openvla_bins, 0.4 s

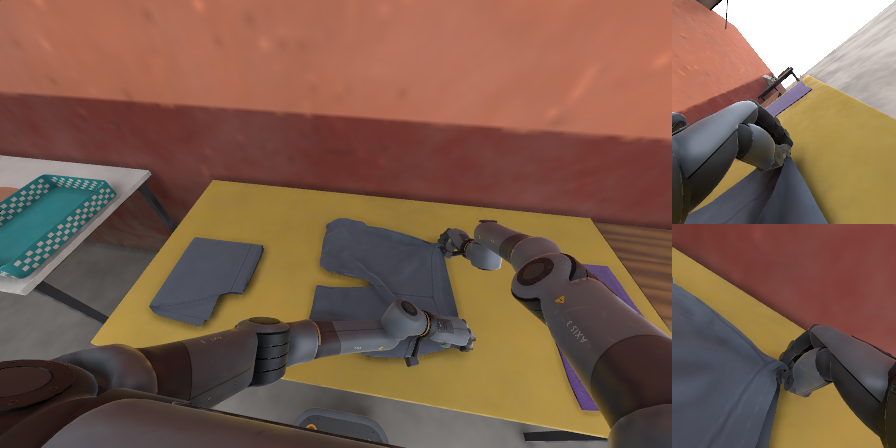R 389 85 909, -13 47 87, 13 -86 48, 0, tips 18 46 120, 25 59 124, 6 57 124, -13 53 121. L 335 335 686, 42 62 66, -90 24 36, 0, tips 17 -48 120, 24 -57 124, 6 -59 125, -13 -55 121. Base. Head 9 49. Camera 963, 0 -66 -75

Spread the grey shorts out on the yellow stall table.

128 128 128 128 128 128 0 128 128 128 128 128 128 128 128 128 128 128 128 130 129 128 128 127 131 36 126 147 133 129 119 131 128 120 130 128 122 128 128 128 128 128 128
